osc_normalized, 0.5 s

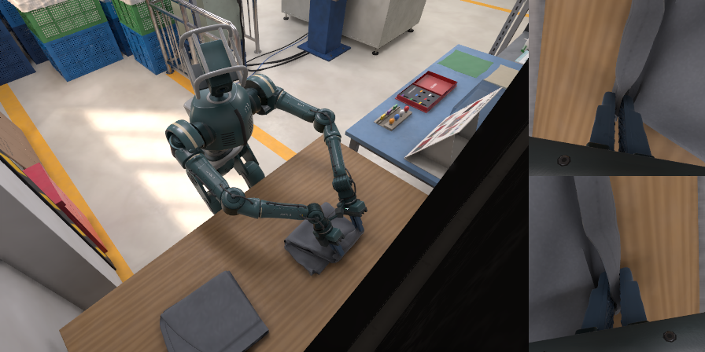R 705 -45 832, 59 8 -80, 80 0 60, 9. L 705 94 841, 61 -11 -79, -79 1 -61, 6. Base. Camera 905 -603 1945, -47 44 -76, 72 69 -5

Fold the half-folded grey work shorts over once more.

[0.041, -0.003, 0.009, 0.001, -0.001, 0.000, 0.49, 0.040, 0.003, 0.006, -0.005, -0.002, 0.001, 0.48, 0.000, 0.000, 0.000]
